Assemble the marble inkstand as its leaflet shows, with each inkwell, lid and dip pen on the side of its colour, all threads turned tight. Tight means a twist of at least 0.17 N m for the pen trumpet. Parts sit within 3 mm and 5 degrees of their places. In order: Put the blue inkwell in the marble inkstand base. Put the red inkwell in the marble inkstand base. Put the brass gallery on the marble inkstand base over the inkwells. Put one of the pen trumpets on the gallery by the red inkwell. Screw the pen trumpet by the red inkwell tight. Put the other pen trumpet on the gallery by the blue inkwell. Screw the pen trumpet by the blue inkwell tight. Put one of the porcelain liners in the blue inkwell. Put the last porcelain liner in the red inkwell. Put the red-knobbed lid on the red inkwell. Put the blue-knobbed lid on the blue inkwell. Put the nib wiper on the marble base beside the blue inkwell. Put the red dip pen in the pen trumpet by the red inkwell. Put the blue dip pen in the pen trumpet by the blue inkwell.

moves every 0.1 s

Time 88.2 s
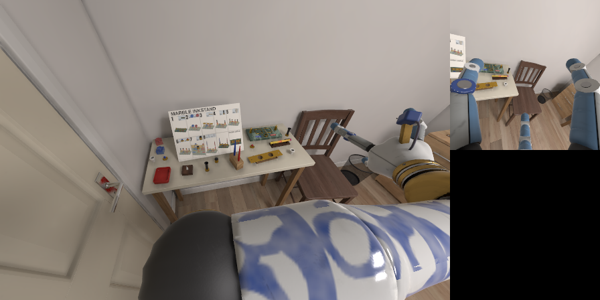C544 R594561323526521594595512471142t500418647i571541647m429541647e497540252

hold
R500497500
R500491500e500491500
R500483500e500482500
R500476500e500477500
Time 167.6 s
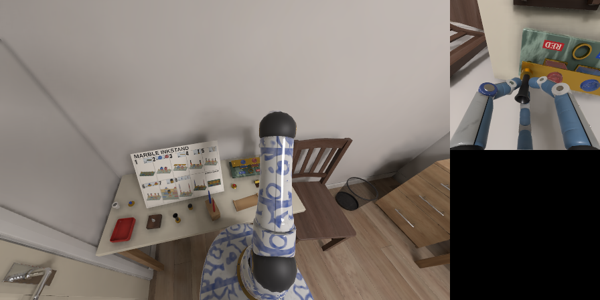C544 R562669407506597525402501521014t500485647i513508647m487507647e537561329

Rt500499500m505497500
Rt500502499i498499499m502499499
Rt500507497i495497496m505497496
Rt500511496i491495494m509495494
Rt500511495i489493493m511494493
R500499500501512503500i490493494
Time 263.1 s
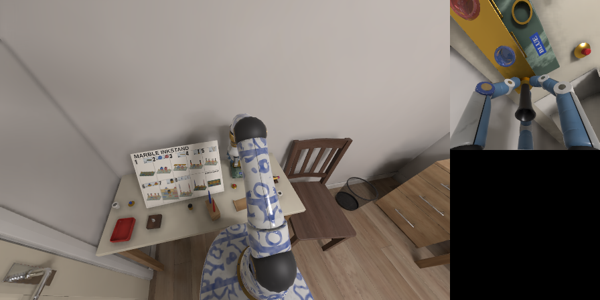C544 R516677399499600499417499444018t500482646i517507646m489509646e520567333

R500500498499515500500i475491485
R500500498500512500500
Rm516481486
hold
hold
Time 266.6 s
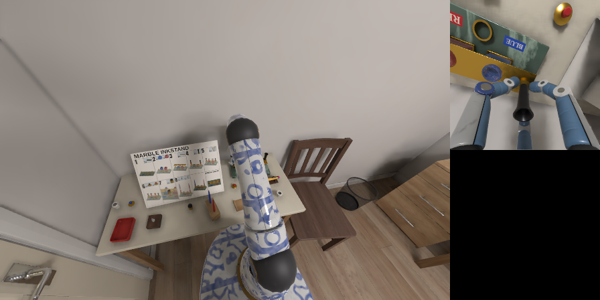C544 R516677399499600499400499505017t500481647i509512644m486506646e514568332

R500501499499510500500i489488492
R501501499500505500500
hold
Rt500522489i489488493m515480486
R501501498t500517492i491491495m514488490
R501499498500500500500t500506497i497497498m504494497
R501498498500499500500t500499500i500500499m499500500
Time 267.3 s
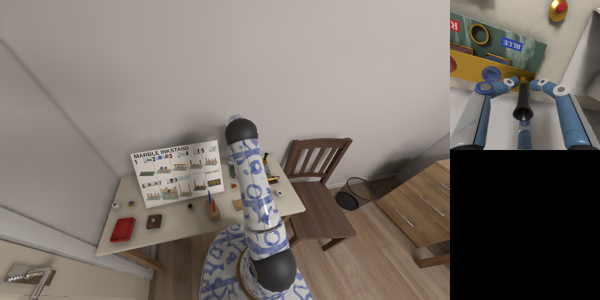C544 R516677399499600499401499511017t500480647i510511645m487507645e514568332

R501498498499497500500t500499500i501500500m498500500
R501498499500494500500t500498500i501501500m498500500
R501499500500491500500t500498500i502501500m499500499
R501500500500489500500t500495500i506502501m495502500
R500500500500489500500t500497500i508501502m493504500
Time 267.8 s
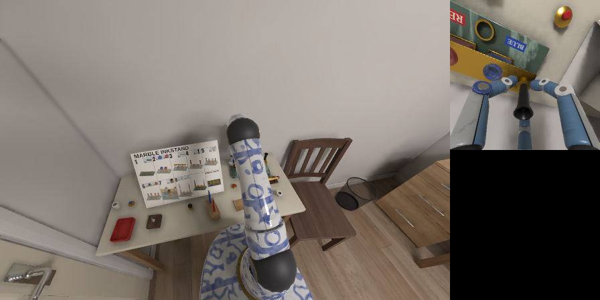C544 R516676399499600498400499498024t500476647i513512644m483509646e515568332

R500499500500489500500i508501502
R500499500500490500500i506500501m497503500
R500500500500492500500i504500501
R500500500500496500500
hold
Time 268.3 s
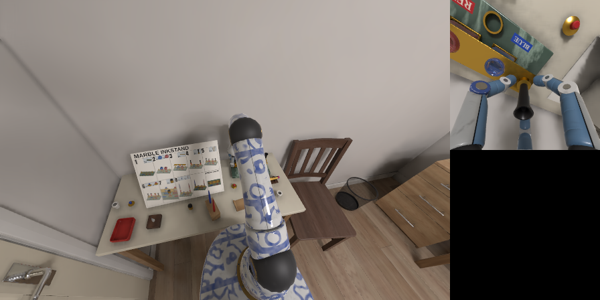C544 R516676399499600498402499483035t500475647i521513646m478513646e516567333

hold
R500501500
R501503501
R501503501
R500502501
Rt500499500
hold
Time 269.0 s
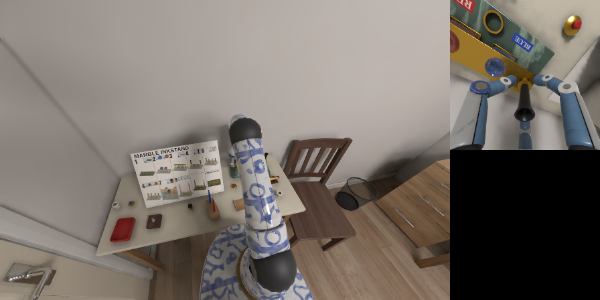C544 R516677399499600498401499483035t500475646i522512647m478513646e516568333

hold
Rt500505500i496498500m503498500
hold
Ri496498500
Rt500505500i496498500m503498500
Rt500505500i496498500m503498500
